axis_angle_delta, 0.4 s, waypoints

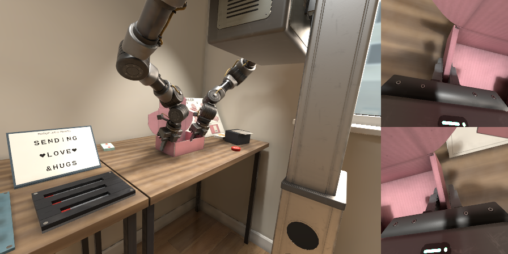R 490 -218 26, 48 -3 -88, -6 -100 0, 22. L 500 -9 26, 48 -1 -88, -4 -100 -1, 10. Base. Camera -147 540 299, 65 -74 -19, -75 -66 5

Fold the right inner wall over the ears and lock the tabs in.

right position: -1.5 0.1 5.3; rotation: -0.21 -0.93 -0.32 1.1; gripper: 2.6
left position: -1.6 0.0 5.6; rotation: -0.14 -0.97 -0.19 1.8; gripper: 2.3
